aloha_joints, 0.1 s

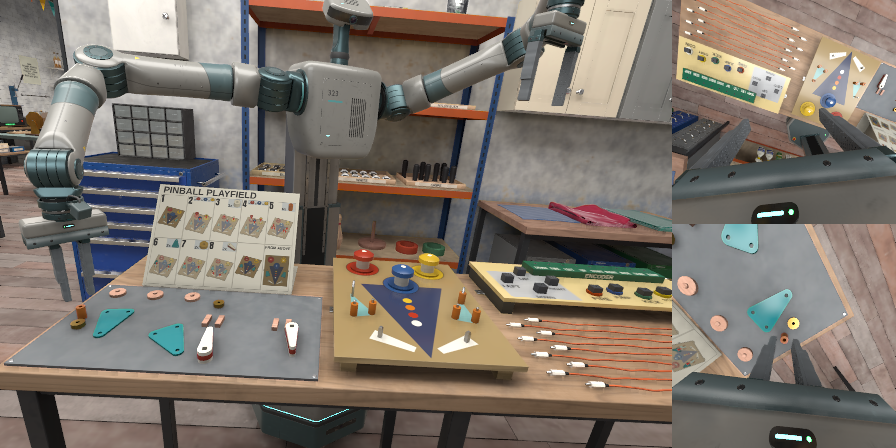R joints 64 95 -100 88 -85 54 -29, 330 -744 66, 0 1 -100, 34 -94 -1, 29. L joints 120 35 -98 83 -66 103 -131, 631 229 533, 0 0 -100, 0 -100 0, 128. Torso joints 833. Base. Camera 1130 -598 452, -82 48 -30, 48 87 7
[2.102, 0.608, -1.705, 1.447, -1.159, 1.793, -2.285, 1.00, 1.116, 1.663, -1.743, 1.534, -1.487, 0.949, -0.508, 0.22, 0.833, 0.000, 0.000, 0.000]

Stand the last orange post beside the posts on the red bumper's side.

[2.102, 0.608, -1.705, 1.448, -1.158, 1.793, -2.285, 1.00, 1.092, 1.643, -1.766, 1.510, -1.479, 0.900, -0.515, 0.22, 0.833, 0.000, 0.000, 0.000]
